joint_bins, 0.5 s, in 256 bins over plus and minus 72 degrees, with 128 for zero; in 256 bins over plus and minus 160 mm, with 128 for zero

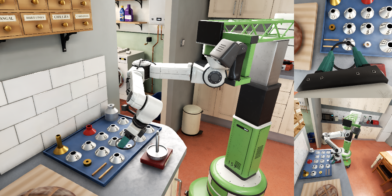R joints 45 90 -95 111 -122 98 112, 819 -25 146, 37 -40 -84, -74 -67 0, 59. Torso joints 503. Base. Camera 1120 692 689, -46 -79 -40, -87 50 1

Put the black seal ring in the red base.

130 151 125 161 151 127 160 170 129 128 128 128
